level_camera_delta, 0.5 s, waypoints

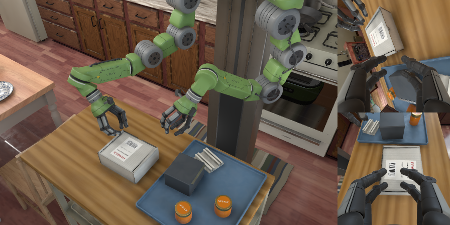R -238 862 877, 52 79 -33, -54 0 -84, 29, tips 19 -23 147, 18 22 146, -18 23 147, -18 -22 147. L -31 844 850, -56 79 -24, 70 61 36, 32, tips 19 24 147, 18 -24 147, -18 -24 147, -18 24 147. Base. Camera 1004, -3 67 75, 100 4 0

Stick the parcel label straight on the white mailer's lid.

R448467524500500500501t500500500i500500500m500500500r500500500 L500500500500500500499t500500500i500500500m500500500r500500500 B500500500
